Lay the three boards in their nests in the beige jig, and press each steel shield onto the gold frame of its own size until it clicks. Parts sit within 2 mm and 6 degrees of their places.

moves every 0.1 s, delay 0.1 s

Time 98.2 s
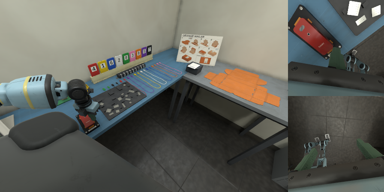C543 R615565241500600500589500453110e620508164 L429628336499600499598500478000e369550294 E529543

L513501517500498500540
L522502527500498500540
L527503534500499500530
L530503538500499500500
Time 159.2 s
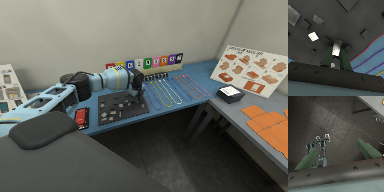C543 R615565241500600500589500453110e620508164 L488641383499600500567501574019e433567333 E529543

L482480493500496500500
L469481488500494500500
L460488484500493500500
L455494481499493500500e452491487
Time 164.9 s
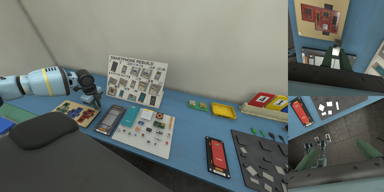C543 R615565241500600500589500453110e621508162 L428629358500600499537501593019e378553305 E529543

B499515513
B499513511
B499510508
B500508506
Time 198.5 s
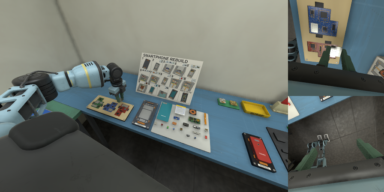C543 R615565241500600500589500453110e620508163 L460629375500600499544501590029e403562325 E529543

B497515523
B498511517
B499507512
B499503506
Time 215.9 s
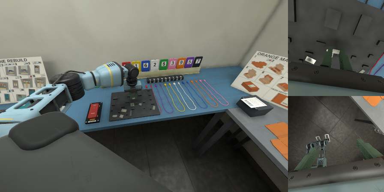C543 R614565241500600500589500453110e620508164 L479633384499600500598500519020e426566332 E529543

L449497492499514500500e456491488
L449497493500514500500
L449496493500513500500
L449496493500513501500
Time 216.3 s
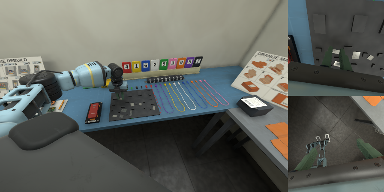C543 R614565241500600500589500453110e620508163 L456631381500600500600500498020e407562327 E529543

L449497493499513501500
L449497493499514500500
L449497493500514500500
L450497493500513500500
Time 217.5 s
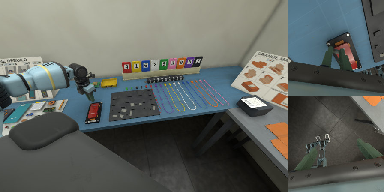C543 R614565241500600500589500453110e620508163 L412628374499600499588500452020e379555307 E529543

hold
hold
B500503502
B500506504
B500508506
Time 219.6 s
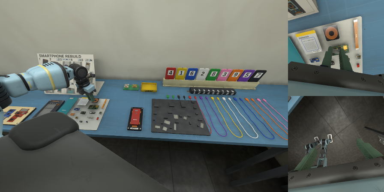C543 R614565241500600500589500453110e621508161 L412628374499600499588500452020e382555308 E529543

B499539531
B499540531
B499540531
B499540531
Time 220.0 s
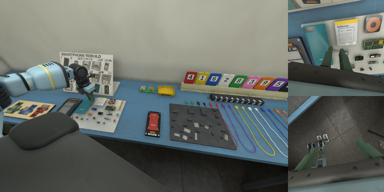C543 R614565241500600500589500453110e621508161 L412628374499600499588500452020e382555307 E529543

B499540531
B499539531
B499539530
B499538530
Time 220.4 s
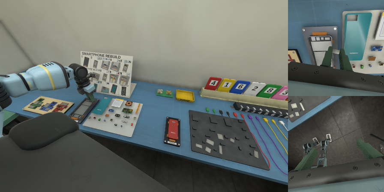C543 R614565241500600500589500453110e621508161 L412628374499600499588500452020e382555307 E529543

B500538529
B500536528
B499535527
B499533526
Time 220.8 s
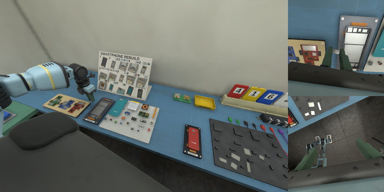C543 R614565240500600500589500453110e621508161 L412628374500600499588500452020e382555307 E529543

B499532525
B500530524
B500528522
B500526520
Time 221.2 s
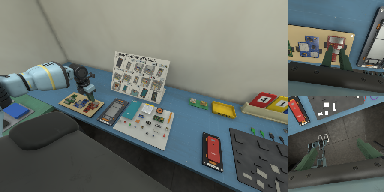C543 R614565241500600500589500453110e621508162 L412628374500600499588500452020e381555307 E529543

B499524518
B499522517
B500519515
B500517513
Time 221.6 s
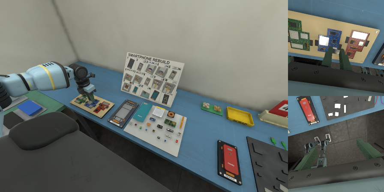C543 R615565241500600500589500453110e621508162 L412628374500600499588500452020e381555307 E529543

B500514511
B500512509
B500509507
B500506505
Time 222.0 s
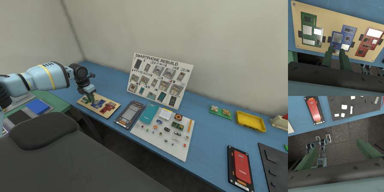C543 R614565241500600500589500453110e620508163 L412628374499600499588500452020e380555307 E529543

B500503503
hold
hold
hold
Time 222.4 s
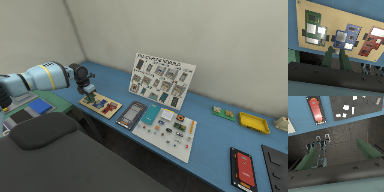C543 R614565241500600500589500453110e620508164 L412628374499600499588500452020e379555307 E529543

hold
hold
L501507499
L502515499
L503520498
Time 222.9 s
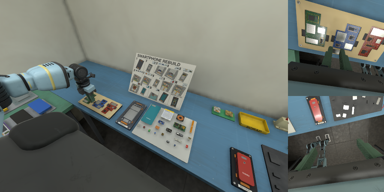C543 R614565241500600500589500453110e620508164 L412629374499600499588500452020e379555307 E529543

L503519499
L502515499
L501509499
L501504499
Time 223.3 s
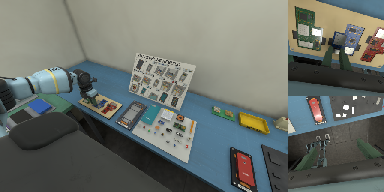C543 R614565241500600500589500453110e620508163 L413637373499600499588500452020e380557308 E529543

hold
L500500500
hold
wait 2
L500502500
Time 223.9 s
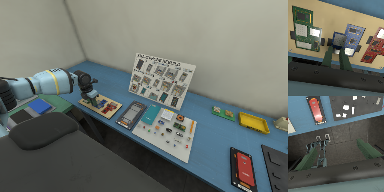C543 R614565241500600500589500453110e620508164 L413638373499600499588500452020e381558309 E529543

L500504500
hold
hold
hold
L500500500500500499510
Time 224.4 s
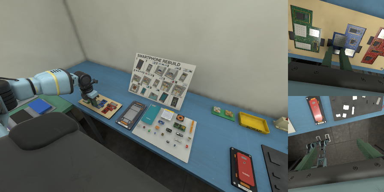C543 R614565241500600500589500453110e620508164 L413639373499600499588500452020e381558309 E529543

L500500500500500499504
hold
hold
L500499500
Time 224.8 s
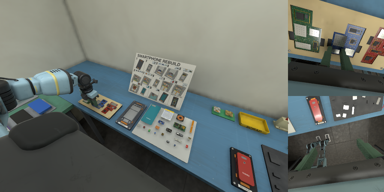C543 R614565241500600500589500453110e620508164 L413639373500600499588499452024e381558309 E529543

L500496500
L500495500
hold
hold
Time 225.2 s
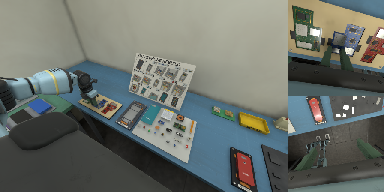C543 R614565241500600500589500453110e620508164 L413638373500600499588499452024e380557308 E529543

hold
L500500500500500500476
hold
hold
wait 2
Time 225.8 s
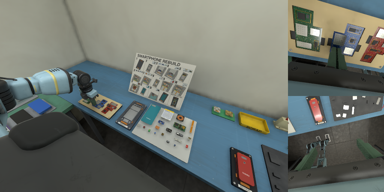C543 R614565241500600500589500453110e620508164 L413638373500600499588499452000e380557308 E529543

hold
L499502500
L499505499
L500509499
L500511500
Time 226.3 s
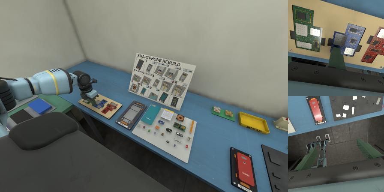C543 R614565241500600500589500453110e620508164 L413639373500600499588499452000e380558308 E529543

L500512500
hold
L500507500
L500498500
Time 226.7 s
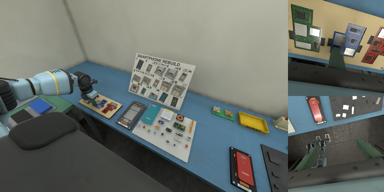C543 R614565241500600501589500453110e620508164 L413639374500600500588500452000e380558309 E529543

L501484501
L503468504
L503468505
L501484502
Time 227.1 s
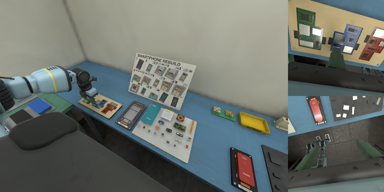C543 R614565240500600500589500453110e620508163 L414632373500600499588499452000e380556308 E529543

L500497501
hold
hold
hold
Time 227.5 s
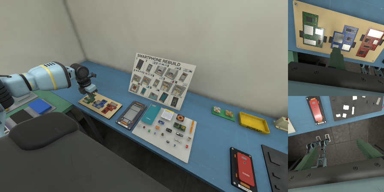C543 R614565241500600500589500453110e620508163 L414628374500600499588499452000e380555308 E529543

hold
L500500500 B499498495
B496494486
B494490476
B491486466
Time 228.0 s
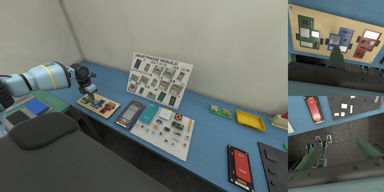C543 R615565240500600500588500453110e620508165 L414629374500600499588499452000e379555307 E529543

B488483457
B486480449
B484477441
B482474434
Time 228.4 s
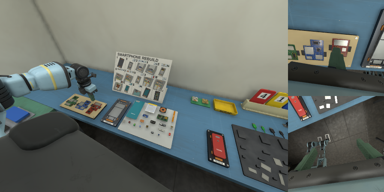C543 R615565240500600500588500453110e620508167 L414628374500600499588499452000e377555306 E529543

B480472429
B479471425
B478470422
B478469420
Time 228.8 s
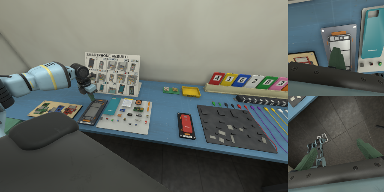C543 R614565241500600501589500453110e620508169 L414628374500600499588499452000e376556306 E529543

B477468419
B477469420
B478470422
B479471425
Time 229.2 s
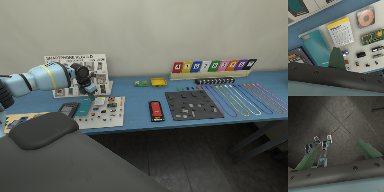C543 R614565241500600501589501453110e620508169 L414628374500600499588499452000e375556306 E529543

B480473429
B482475436
B485477442
B487480450
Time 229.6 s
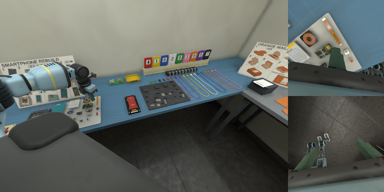C543 R614565241500600501589501453110e620508168 L414628374500600499588499452000e377556307 E529543

B489484458
B491487467
B494491476
B497495487
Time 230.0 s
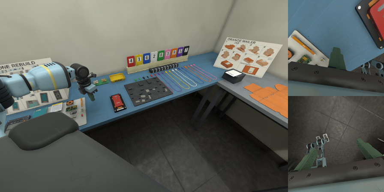C543 R614565241500600501589500454110e620508165 L414628374500600499588500452000e378556308 E529543

hold
L499501501500500500500
hold
L500500500
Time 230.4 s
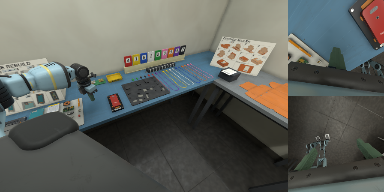C543 R614565241500600500589500453110e620508163 L414628374500600499588500452000e380555308 E529543

hold
hold
hold
L511501502500505500522
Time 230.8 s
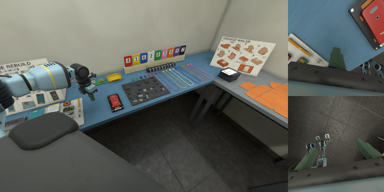C543 R614565241500600500589500453110e620508164 L414628374500600499588500452000e380555308 E529543

L523501503500511500500
L536502505500513500500
L544503506500512500500
L551503507500513500500
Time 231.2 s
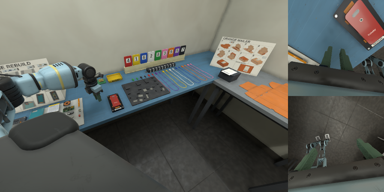C543 R614565241500600500589500453110e620508164 L425629376500600499580500440022e384558312 E529543

L553503507500513500500
L553503507500512500500
L552504507500512500500
L552504507500513500500e538506520
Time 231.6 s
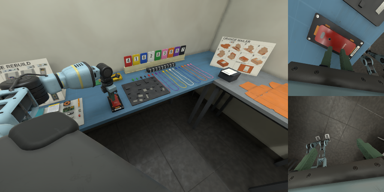C543 R614565241500600500589500453110e620508164 L448631379500600499567499426022e396563321 E529543

L553504507500513500500
L553504507501513500500
L551506507500512500500
L542509506500512500500
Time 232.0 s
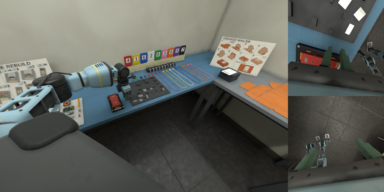C543 R614565241500600500589500453110e620508163 L471632382499600499551500414022e414566329 E529543

L532511504500512500500
L520509502501510500500
L511506501501507500500
L504503501
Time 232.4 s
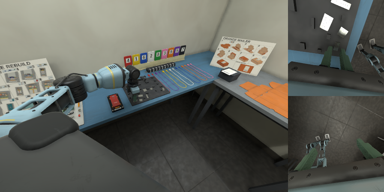C543 R614565241500600500589500453110e620508163 L483636384499600499537500407022e428569332 E529543

hold
hold
hold
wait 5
L500506500
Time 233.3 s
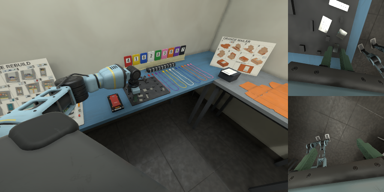C543 R614565241500600500589500453110e620508163 L483637384499600500536500407022e429569332 E529543

L500512501
L500511500
L501506500
hold
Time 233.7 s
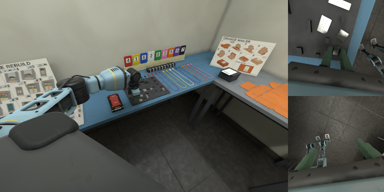C543 R614565240500600500589500453110e620508163 L483640384499600499536500407022e430570331 E529543

L500501500
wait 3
L500501500500500500488
hold
hold
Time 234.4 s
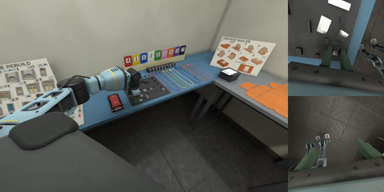C543 R614565241500600500589500453110e620508164 L483641384499600500536500407018e430571331 E529543

hold
L500498500
L500491500500500500496
L493483499500496500500
L480479497500489500500e476487499
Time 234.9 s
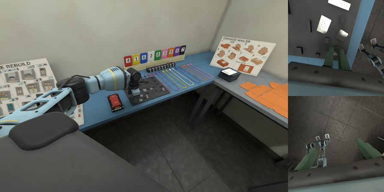C543 R614565240500600500589500453110e620508163 L483639384499600500536500407013e429570331 E529543

L464482494500484500500
L454488492500483500500
L448493491499483500500
L447494491499483500500
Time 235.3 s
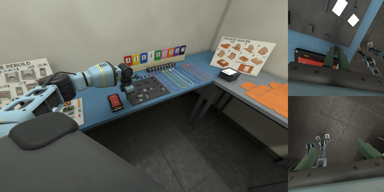C543 R614565240500600500589500453110e620508163 L470632382499600500554501416013e415566329 E529543

L448494491500482500500
L450495492500482500500
L457495493500483500500
L468497494500483500500
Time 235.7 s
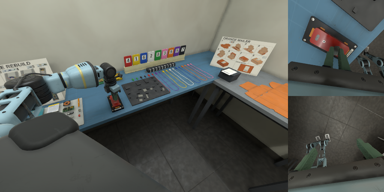C543 R614565240500600500589500453110e620508163 L447629378499600500574500433013e397563321 E529543

L480498496499487500500
L491499499499494500500
hold
hold
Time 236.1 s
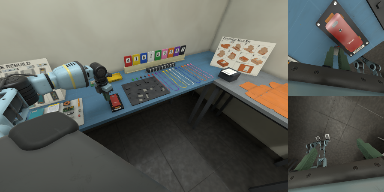C543 R614565240500600500589500453110e620508163 L438628376500600499585500447013e391561317 E529543

hold
B500501502
B501504506
B501507513
B502512521
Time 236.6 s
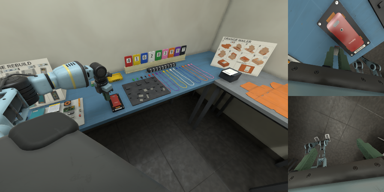C543 R614565241500600500589500453110e620508164 L438628376499600499585500447013e390561317 E529543

B503516528
B503519534
B503522541
B504526547
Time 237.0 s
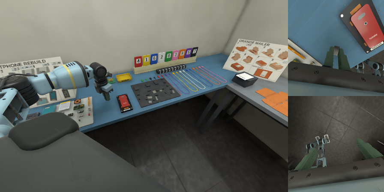C543 R614565240500600500589500453110e620508163 L438628376500600499585500447013e390561317 E529543

B505529551
B505532556
B505534560
B504535564
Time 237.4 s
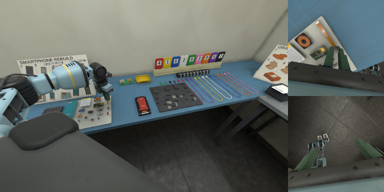C543 R614565240500600500589500453110e620508163 L438628376500600499585500447013e390561317 E529543

B504537566
B505538568
B505539569
B505539570
